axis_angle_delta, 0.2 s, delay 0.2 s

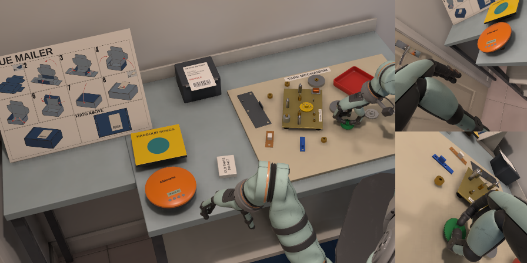R 249 -429 22, 2 2 -100, 99 13 2, 2, tips 15 27 91, 16 46 92, 6 37 53. L 391 102 194, 0 0 -100, -100 0 0, 81, tips 13 10 103, 18 -89 104, 3 -89 105. Base. Camera 83 775 1222, 33 -62 -71, -92 -39 -8

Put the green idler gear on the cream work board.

right position: 0.0 0.0 -0.5; rotation: -0.79 0.61 -0.11 0.1; gripper: 0.0; thumb: 0.1 0.7 -0.3; index: 0.1 -0.6 -0.3; middle: 0.0 0.0 0.0
left position: 0.0 0.0 0.0; rotation: -0.90 -0.43 0.03 0.1
base: 0.0 0.0 0.0
